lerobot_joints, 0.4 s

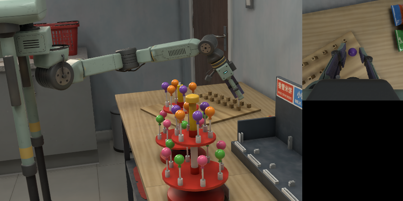R joints -39 89 80 74 106 72 156, 961 2 84, 49 -10 -86, -20 -98 0, 37. Torso joints 621. Base. Camera 358 -1520 544, 14 95 -28, 98 -17 -6
{"j1.pos": -39.0, "j2.pos": 89.0, "j3.pos": 79.7, "j4.pos": 74.0, "j5.pos": 105.7, "j6.pos": 71.6, "j7.pos": 155.9, "grip.pos": 31, "t1.pos": 620.7, "forward.pos": 0.0, "left.pos": 0.0, "turn_left.pos": 0.0}

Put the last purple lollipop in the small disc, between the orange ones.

{"j1.pos": -39.0, "j2.pos": 89.0, "j3.pos": 79.7, "j4.pos": 73.9, "j5.pos": 105.7, "j6.pos": 71.6, "j7.pos": 155.9, "grip.pos": 15, "t1.pos": 620.6, "forward.pos": 0.0, "left.pos": -0.1, "turn_left.pos": 0.0}
